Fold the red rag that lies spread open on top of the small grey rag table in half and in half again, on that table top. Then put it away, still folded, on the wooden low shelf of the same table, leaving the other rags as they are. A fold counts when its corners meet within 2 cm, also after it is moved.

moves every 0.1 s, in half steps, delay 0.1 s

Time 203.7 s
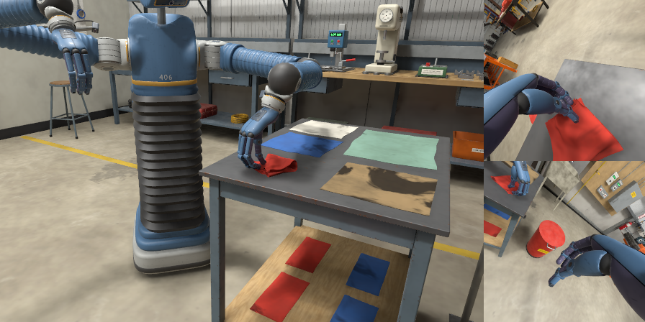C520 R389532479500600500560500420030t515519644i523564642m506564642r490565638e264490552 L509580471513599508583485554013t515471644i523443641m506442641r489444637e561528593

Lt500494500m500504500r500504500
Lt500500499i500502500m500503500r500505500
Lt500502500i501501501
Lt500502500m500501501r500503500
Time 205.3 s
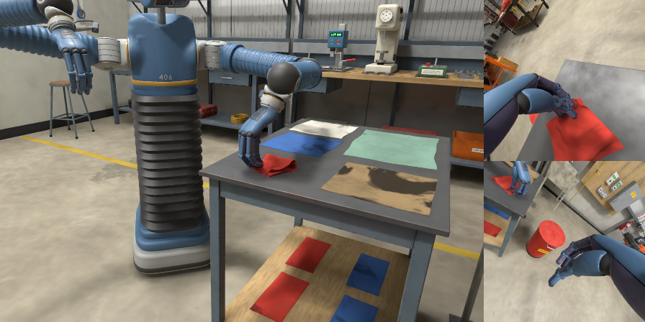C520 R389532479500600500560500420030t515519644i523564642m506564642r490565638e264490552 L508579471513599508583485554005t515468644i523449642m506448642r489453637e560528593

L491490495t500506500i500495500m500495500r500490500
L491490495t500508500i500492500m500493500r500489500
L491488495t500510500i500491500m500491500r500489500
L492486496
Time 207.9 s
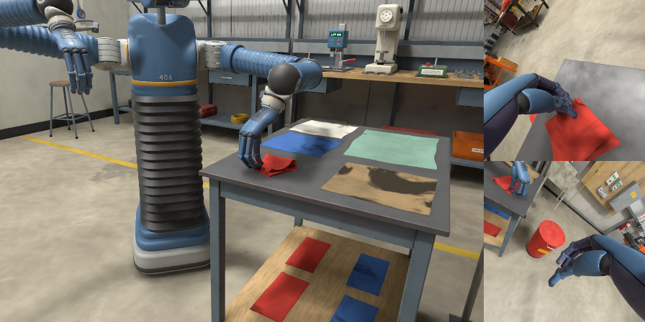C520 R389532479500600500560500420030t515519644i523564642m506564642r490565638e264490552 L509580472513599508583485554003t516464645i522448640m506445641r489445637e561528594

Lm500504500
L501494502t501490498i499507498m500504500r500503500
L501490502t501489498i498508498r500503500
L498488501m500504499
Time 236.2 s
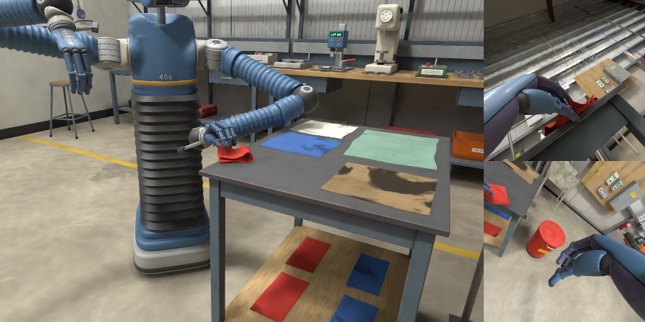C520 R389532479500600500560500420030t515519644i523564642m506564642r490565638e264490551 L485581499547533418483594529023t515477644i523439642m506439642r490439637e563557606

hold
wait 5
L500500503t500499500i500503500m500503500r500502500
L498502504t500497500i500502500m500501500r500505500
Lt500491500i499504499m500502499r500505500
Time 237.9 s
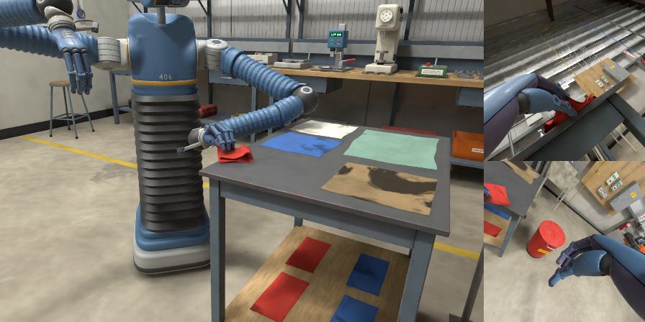C520 R389532479500600500560500420030t515519644i523564642m506564642r490565638e264490551 L484582500547534418483594529003t515466644i523447643m506449643r490452638e563558606

Li500507499m500507499r500505500
Li499502499m500508499r500505500
Lt500499500m500508499
Lt500495500i498506498m499503498
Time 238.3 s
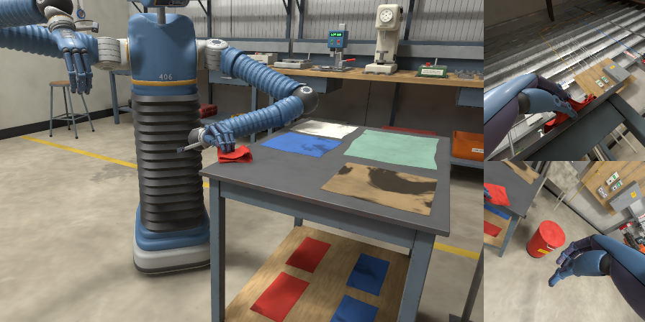C520 R389532479500600500560500420030t515519644i523564642m506564642r490565638e264490551 L484582500547534418483594529003t515469644i523449643m507453644r489457638e563558606

Lt500488499i498510496m499504496
Lt501481498i498512495m499506495
L500494503i498511495
L501486502504500502500
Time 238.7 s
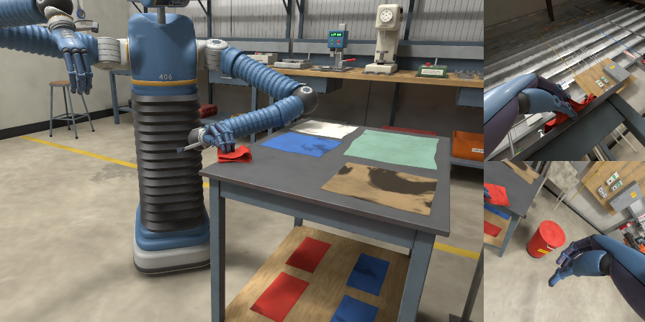C520 R389532479500600500560500420030t515519644i523564642m506564642r490565638e264490551 L484582500547534418483594529001t515468644i524451643m506451644r489457638e563558606

L501474502507500505500e506484498
L504458499513500510500e512472498
L506446498520502512500e515466503
L507436496527502514500e518460506
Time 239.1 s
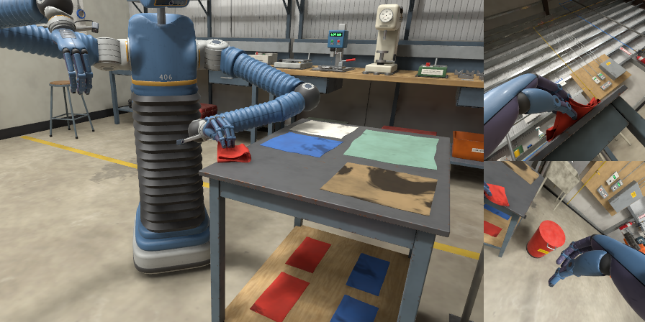C520 R389532479500600500560500420030t515519644i523564642m506564642r490565638e264490551 L485577500545542421479591536001t515468644i524451643m506451644r490458638e564554606

L507430496528504516500e517456505
L506426498528504516500e515454503
L504428499528504516500e514454501
L504426499528504516500e511454501
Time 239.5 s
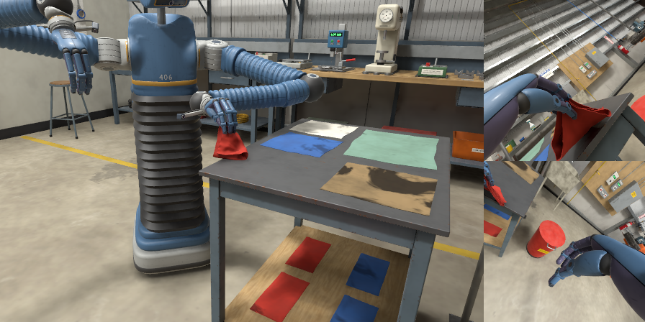C520 R389532479500600500560500420030t515519644i523564642m506564642r490565638e264490551 L485564499537562431471578555001t515468644i524451643m506452643r490458638e568545607

L504434502525506515500e510458502
L501444504522506511500e508464501
L499456506518504509500e504474499
L499472506509502505500
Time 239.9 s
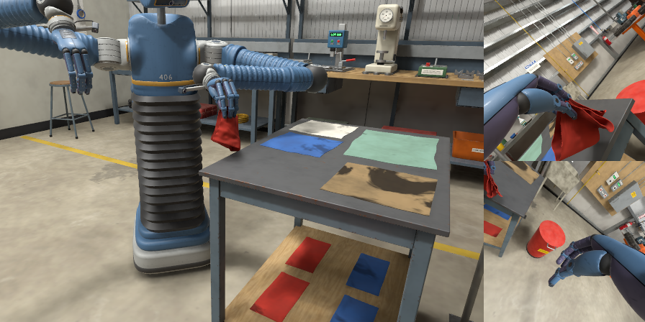C520 R389532479500600500560500420030t515519644i523564642m506564642r490565638e264490551 L485552500528577443466563570001t515468644i524451643m506452643r490458638e571534607

hold
hold
hold
L501496502
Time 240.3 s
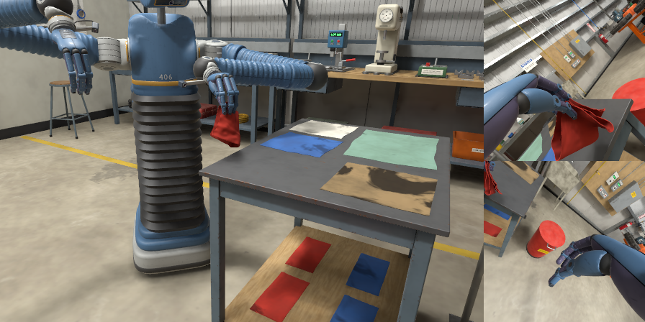C520 R389532479500600500560500420030t515519644i523564642m506564642r490565638e264490551 L485551500527578444466562571001t515468644i524451643m506452643r490458638e571533607

hold
hold
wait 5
L484494518500506500500
L465494533500510500500
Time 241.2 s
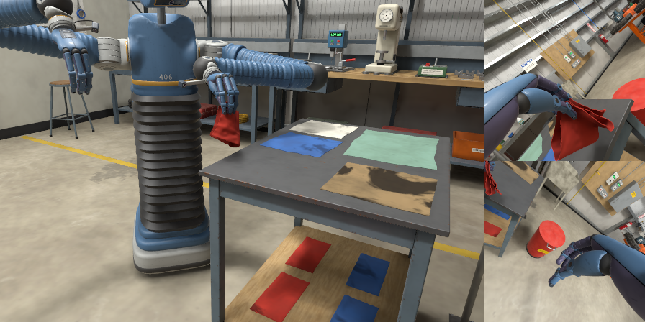C520 R389532479500600500560500420030t515519644i523564642m506564642r490565638e264490552 L484550501526578444467562571001t515468644i524451643m506452643r490458638e571533607

L452502552500514500500e500506500
L450516562500516500500e502510506
L466538566500518500500e514524527
L489556566497518500500e527534553
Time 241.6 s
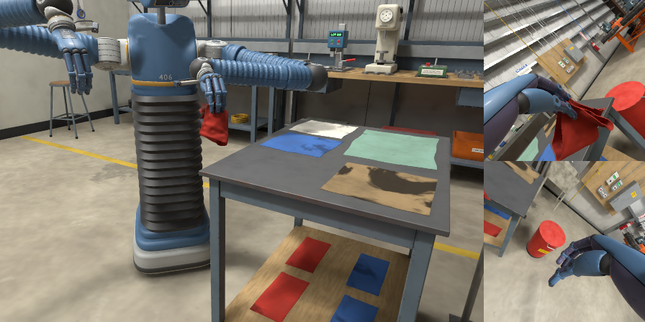C520 R389532479500600500560500420030t515519644i523564642m506564642r490565638e264490551 L474554513520578441475562574001t515468644i524451643m506452643r490458638e572536610

L506578565494518499500e535542572
L512586562492518499500e537542581
L521590563492518499500e539540592
L531584563492518499500e541534604
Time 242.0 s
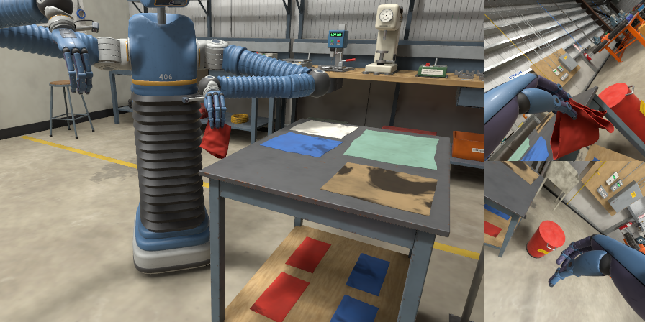C520 R389532479500600500560500420030t515519644i523564642m506564642r490565638e264490552 L475570524513575435484566574001t515468644i524451643m506452643r490458638e578542621

L542580564493516498500e541524614
L546582566494516499500e536516617
L547578567494514499500e531508617
L548576569494510499500e525504609
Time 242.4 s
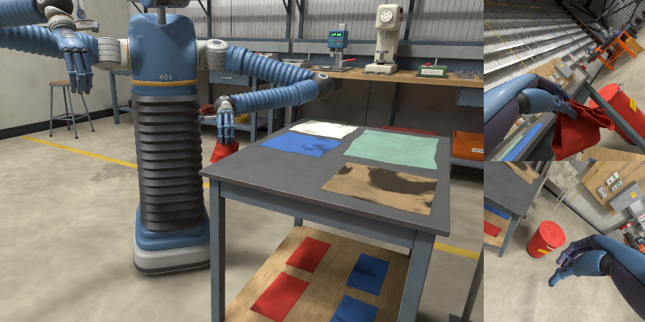C520 R389532479500600500560500420030t515519644i523564642m506564642r490565638e264490551 L484590539506571430495570571001t515468644i524451643m506452643r490458638e588548651

L546570566496508501500e518498599
L542566561496508501500e514496587
L536554551
L527542540500502500500
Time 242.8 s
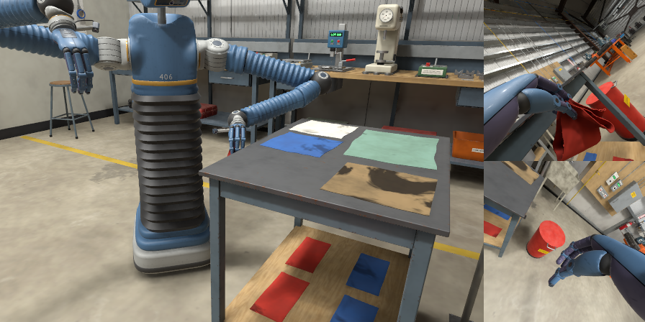C520 R389532479500600500560500420030t515519644i523564642m506564642r490565638e264490551 L493604552502569428498573569001t515468644i524451643m506452643r490458638e591547670

L515520521
L505506509
hold
hold
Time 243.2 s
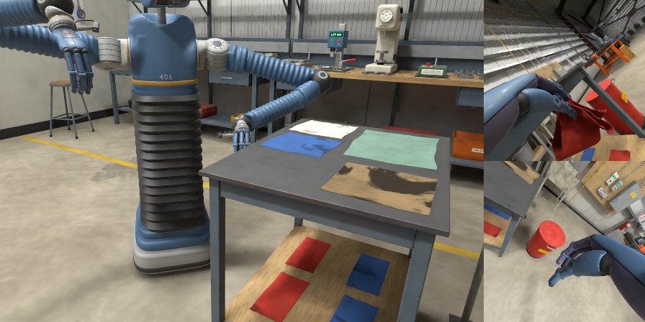C520 R389532479500600500560500420030t515519644i523564642m506564642r490565638e264490551 L495607555502569428498572569001t515468644i524451643m506452643r490458638e592547674

hold
hold
L497496500
L496494498
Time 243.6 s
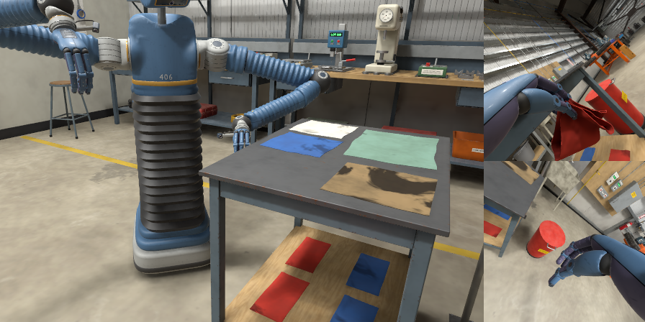C520 R389532479500600500560500420030t515519644i523564642m506564642r490565638e264490551 L495607555502569428498572569001t515468644i524451643m506452643r490458638e592547674

hold
L498496501
hold
hold
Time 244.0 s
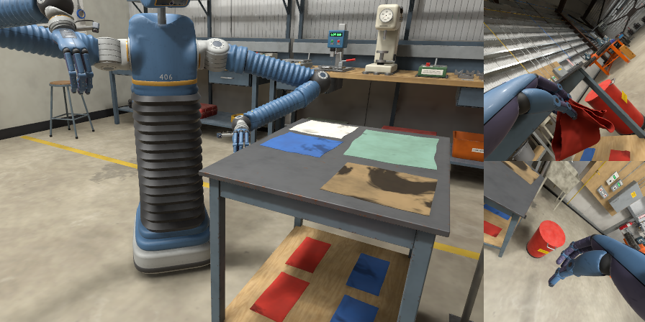C520 R389532479500600500560500420030t515519644i523564642m506564642r490565638e264490551 L495607554502569428498572569001t515468644i524451643m506452643r490458638e592547673

hold
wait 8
Le498514510
Le495526519
Le494528521
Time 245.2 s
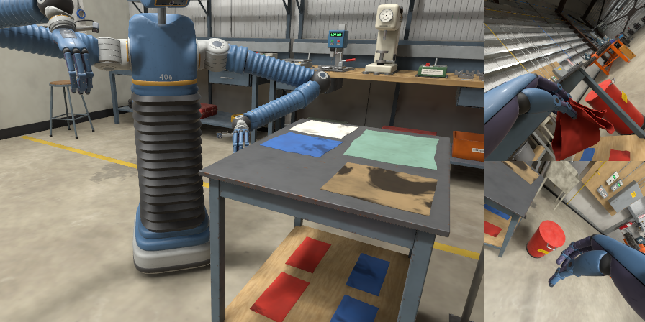C520 R389532479500600500560500420030t515519644i523564642m506564642r490565638e264490551 L495606554502569428498572569001t515468644i524451643m506452643r490458638e591548674

Le495526519
Le494526518
Le492528519
Le492528519
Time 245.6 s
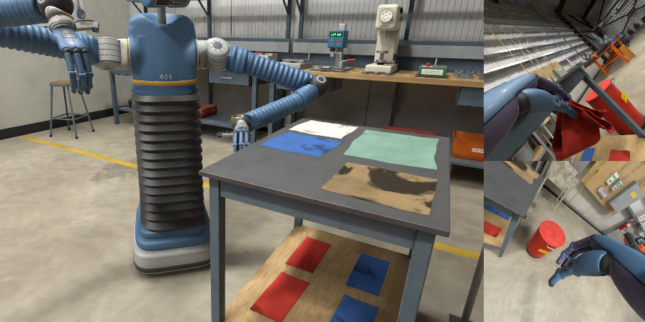C520 R389532479500600500560500420030t515519644i523564642m506564642r490565638e264490551 L495607554502569428498572569001t515468644i524451643m506452643r490458638e590553679

Le491530520
Le491530520
Le491528520
Le489530522
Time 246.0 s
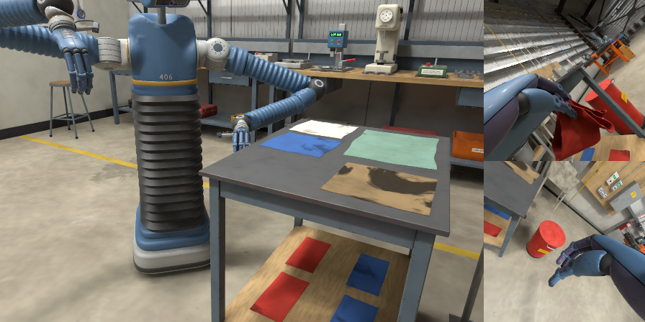C520 R389532479500600500560500420030t515519644i523564642m506564642r490565638e264490551 L495607554502569428498572569001t515468644i524451643m506452643r490458638e588560684

Le489532522
Le486534521
Le486534521
Le485534523
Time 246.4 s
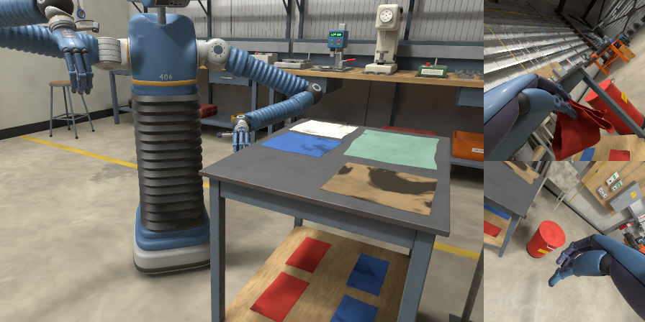C520 R389532479500600500560500420030t515519644i523564642m506564642r490565638e264490551 L495607554502569428498572569001t515468644i524451643m506452643r490458638e586565688

Le483536524
Le481538524
Le479540525
Le477542526
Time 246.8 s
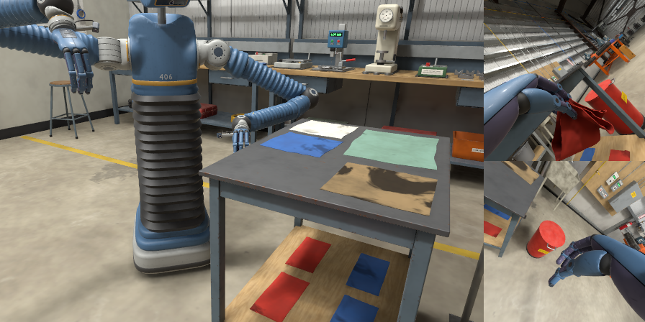C520 R389532479500600500560500420030t515519644i523564642m506564642r490565638e264490551 L495607554502569428498572569001t515468644i524451643m506452643r490458638e583571693

Le475544526
Le473544527
Le470546527
Le467548527
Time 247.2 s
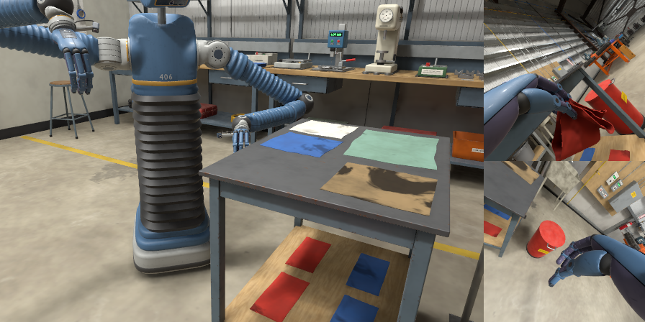C520 R389532479500600500560500420030t515519644i523564642m506564642r490565638e264490551 L495607554502569428498572569001t515468644i524451643m506452643r490458638e578580699

Le465550526
Le463550528
Le460550527
Le456550525
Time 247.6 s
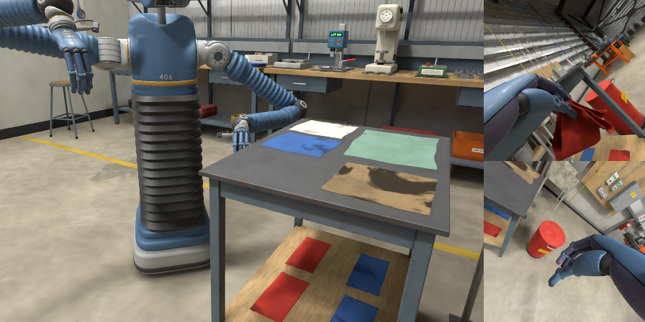C520 R389532479500600500560500420030t515519644i523564642m506564642r490565638e264490551 L495607554502569428498572569001t515468644i524451643m506452643r490458638e569592707

Le453550525
Le452550524
Le464538516
hold
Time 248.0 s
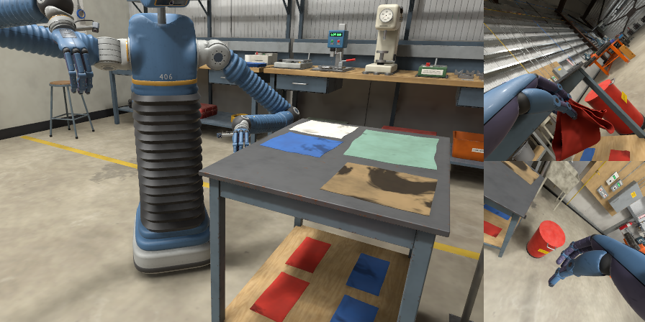C520 R389532479500600500560500420030t515519644i523564642m506564642r490565638e264490551 L495607554502569428498572569001t515468644i524451643m506452643r490458638e561601712

hold
hold
hold
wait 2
L501522504500498500500
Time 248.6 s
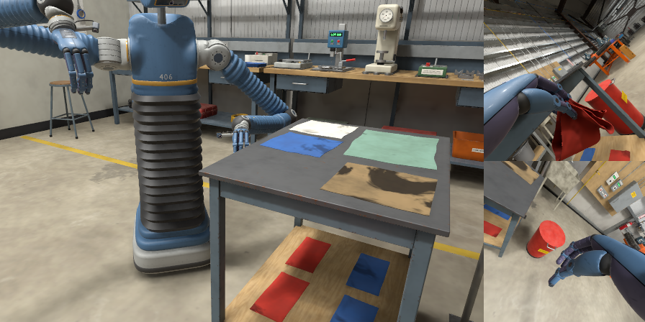C520 R389532479500600500560500420030t515519644i523564642m506564642r490565638e264490551 L495607554502569428498572569001t515468644i524451643m506452643r490458638e560601712

L505548506500492500500
L508564506497490500500
L511568504497488500500
L514574504500486500500e427552531
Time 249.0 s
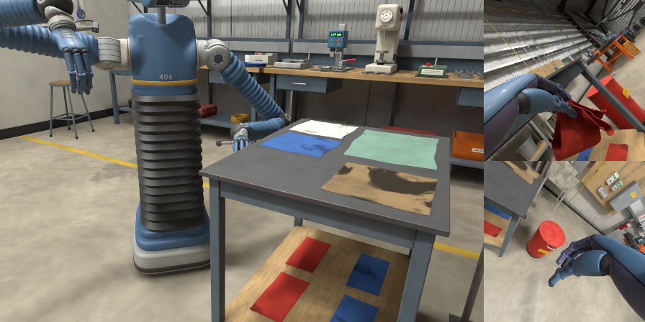C520 R389532479500600500560500420030t515519644i523564642m506564642r490565638e264490551 L497619555506568427494573568001t515468644i524451643m506452643r490458638e548610719

L518576503500486500500e426550529
L521578504499486498500e420548529
L523580502499484498500e415548526
L524578501498482501500e411546521
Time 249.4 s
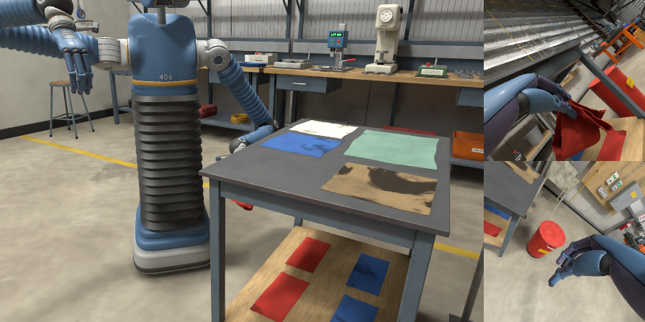C520 R389532479500600500560500420030t515519644i523564642m506564642r490565638e264490551 L501634555513568428488573567001t515468644i524451643m506452643r490458638e536618724

L527576501498482501500e409546515
L532574498499482498500
L538576492499480498500
L544574487499478498500e406544486
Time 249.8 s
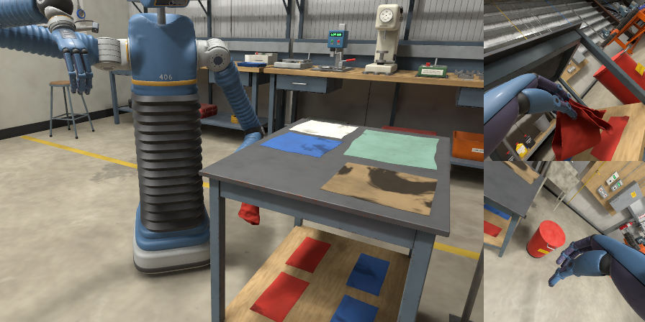C520 R389532479500600500560500420030t515519644i523564642m506564642r490565638e264490551 L507651555522568430479574564001t515468644i524451643m506452643r490458638e517627728

L549572484499478498500e417540475
L555564479499478498500e432534465
L558558476498480501500
L565548472500482500500
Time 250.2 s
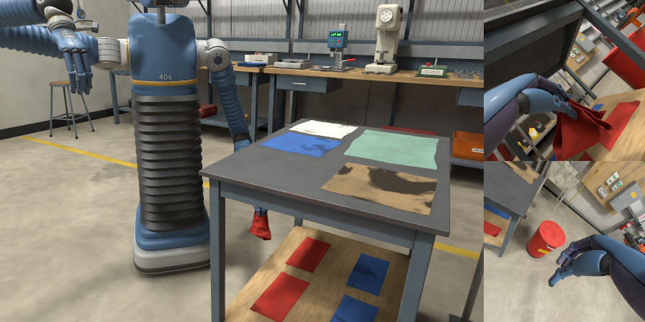C520 R389532479500600500560500420030t515519644i523564642m506564642r490565638e264490551 L519666551534567434470575559001t515468644i524451643m506452643r490458638e500636724

L568542470500484500500
L575532462500486500500e502518442
L581530460500486500500e513514437
L584522457500488500500
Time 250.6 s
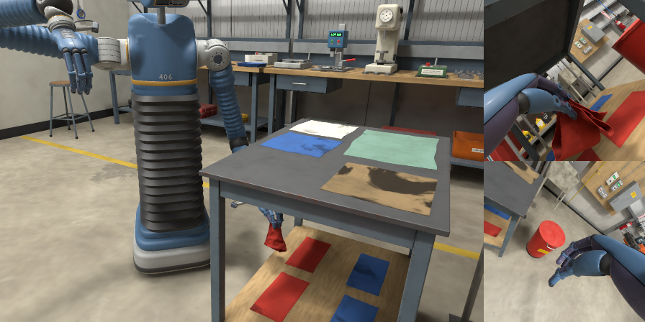C520 R389532479500600500560500420030t515519644i523564642m506564642r490565638e264490551 L534675544541567437463575556001t515468644i524451643m506452643r490458638e495640713

L583516456500490500500
L584510454500490500500
L583506453500490500500
L580502453500492500500
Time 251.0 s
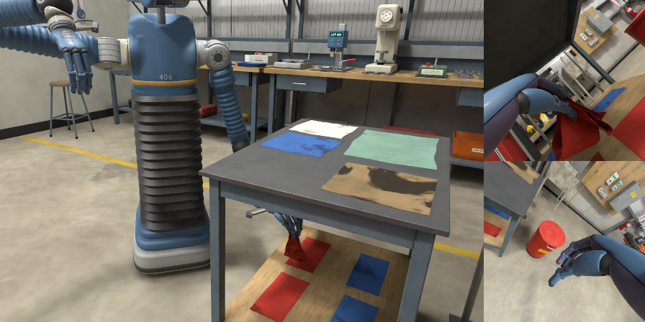C520 R389532479500600500560500420030t515519644i523564642m506564642r490565638e264490551 L552679534545567441459575553001t514468644i524451643m506452643r490458638e499642700

L577500455500494500500e535494435
L565502462500494500500
L551502471
L529502484500498500500
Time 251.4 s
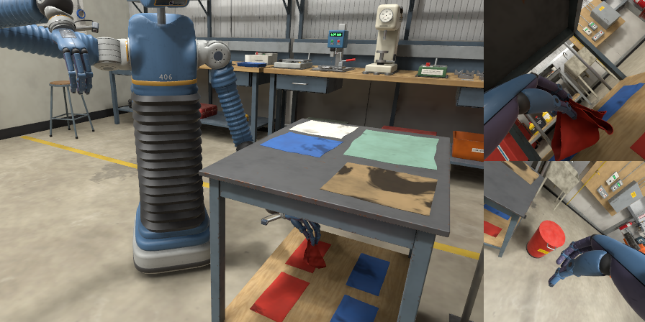C520 R389532479500600500560500420030t515519644i523564642m506564642r490565638e264490551 L567680525548567443457575551001t514468644i524451643m506452643r490458638e505641686

L511498494500498500500
hold
hold
L500496503
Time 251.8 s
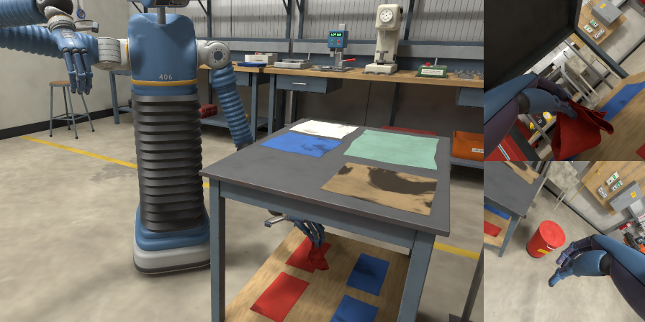C520 R389532479500600500560500420030t515519644i523564642m506564642r490565638e264490551 L570681523549567443456575550001t514468644i524451643m506452643r490458638e506641683

hold
hold
hold
hold
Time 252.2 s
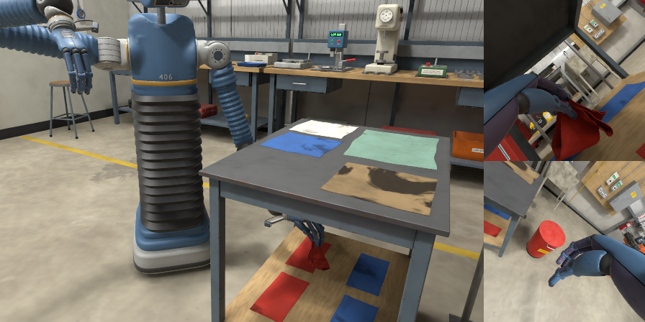C520 R389532479500600500560500420030t515519644i523564642m506564642r490565638e264490551 L570681523549567443456575550001t514468644i524451643m506452643r490458638e506641683

hold
hold
hold
L523498481
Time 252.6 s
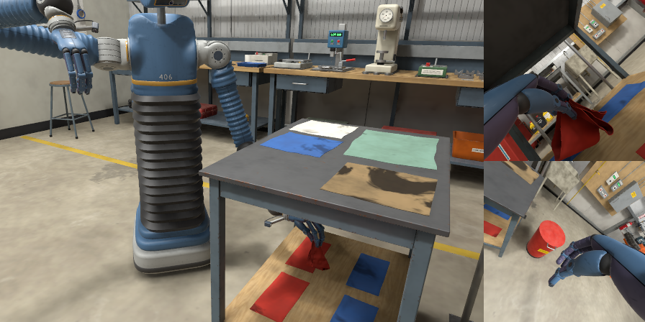C520 R389532479500600500560500420030t515519644i523564642m506564642r490565638e264490551 L570681523549567443456575550001t514468644i524451643m506452643r490458638e506641683

L548502461499500498500
L567504446497500497500
L574510445497500497500
L575512444496500498500
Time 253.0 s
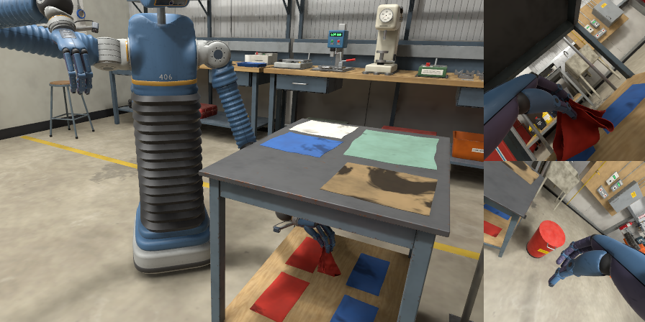C520 R389532479500600500560500420030t515519644i523564642m506564642r490565638e264490551 L582682513550565442458576549001t514468644i524451643m506452643r490458638e512638670

L571520447496500498500
L558526458
L543528470499500498500
L519530485499500498500
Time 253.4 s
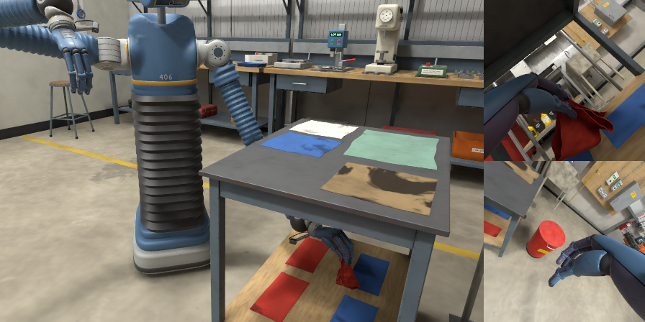C520 R389532479500600500560500420030t515519644i523564642m506564642r490565638e264490551 L594687504550563441459578548001t514468644i524451643m506452643r490458638e520633658

L502530499499500498500
L485532513499500498500
L475530523
L469530528
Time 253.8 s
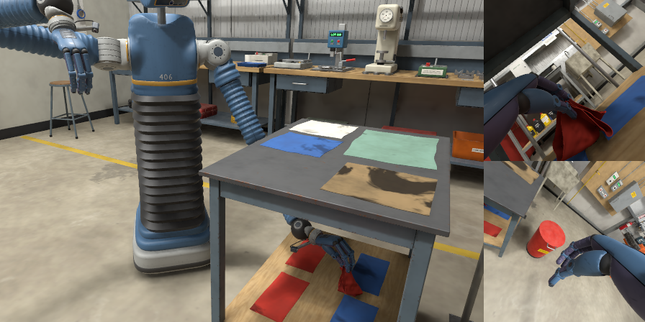C520 R389532479500600500560500420030t515519644i523564642m506564642r490565638e264490551 L594694504551562440460579547001t514468644i524451643m506452643r490458638e523631654

L467528529
L469526528
L472522528
L476518525
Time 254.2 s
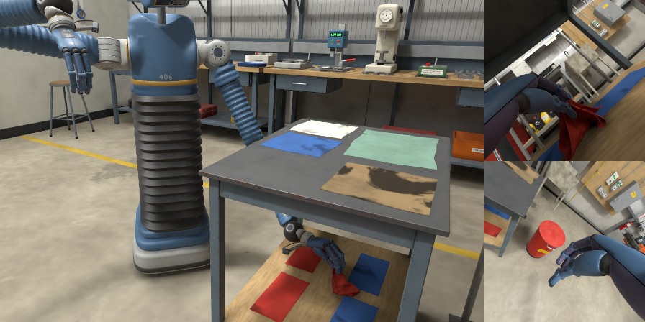C520 R389532479500600500560500420030t515519644i523564642m506564642r490565638e264490551 L587701510551562440460579547001t514468644i524451643m506452643r490458638e521633658

L481512518
L488506510
hold
hold
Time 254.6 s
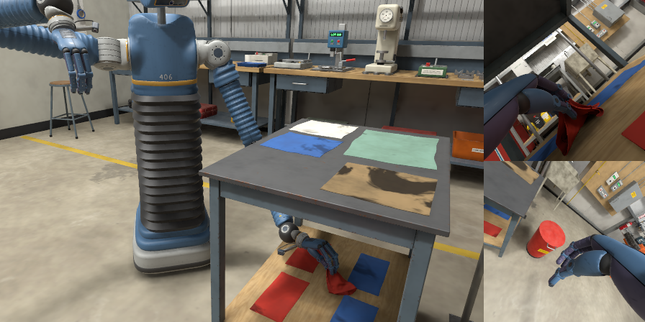C520 R389532479500600500560500420030t515519644i523564642m506564642r490565638e264490551 L584704513551562440460579547001t514468644i524451643m506452643r490458638e519634662

hold
L501496502
hold
L504496502
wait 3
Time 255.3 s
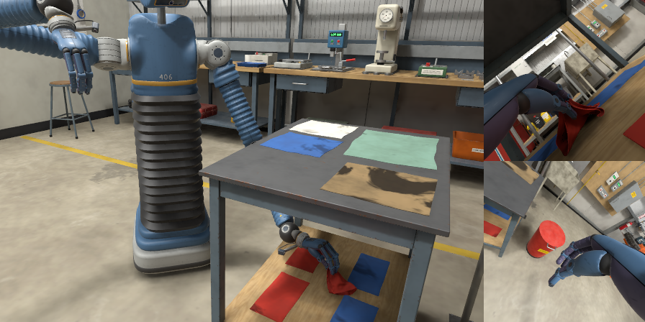C520 R389532479500600500560500420030t515519644i523564642m506564642r490565638e264490551 L584704513551562440460579547001t514468644i524451643m506452643r490458638e519634662

L498500507
L499504514
L498508523
L497508525
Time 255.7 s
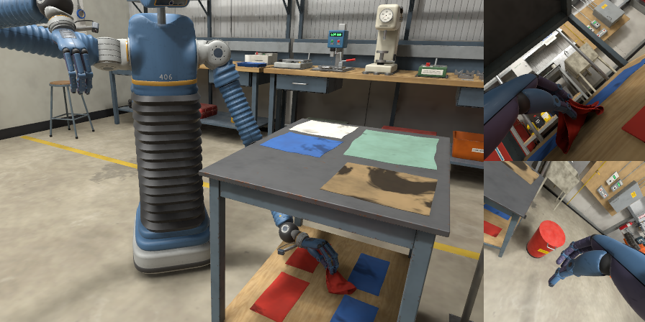C520 R389532479500600500560500420030t515519644i523564642m506564642r490565638e264490551 L584705516551562440460579547001t514468644i524451643m506452643r490458638e519635664

L496512527
L496514527
L496512524
L497510518
